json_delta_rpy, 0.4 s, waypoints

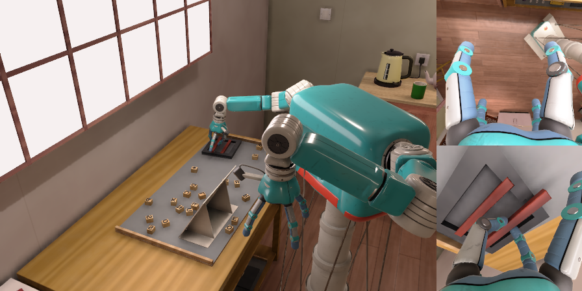R 176 -741 54, 10 -8 -99, 76 -64 13, 10, tips 0 -13 124, 96 0 108, 0 11 124, -96 0 108. L 463 318 462, 0 0 -100, 0 -100 0, 126, tips 0 73 123, 73 0 123, 0 -73 123, -73 0 123. Base. Camera 835 902 1043, -33 -81 -49, -92 39 -2

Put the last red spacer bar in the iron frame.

{"right": {"position": {"x": -18.0, "y": -19.9, "z": -0.4}, "rotation": {"roll": -0.5, "pitch": -0.3, "yaw": -2.8}, "grip": 0.00, "thumb": {"thumb_x": 0.0, "thumb_y": 7.7, "thumb_z": -3.9}, "index": {"index_x": 2.1, "index_y": 0.0, "index_z": -1.9}, "middle": {"middle_x": 0.0, "middle_y": -11.7, "middle_z": -5.9}, "ring": {"ring_x": -2.1, "ring_y": 0.0, "ring_z": -1.9}}, "left": {"position": {"x": 0.3, "y": 0.0, "z": -0.1}}}
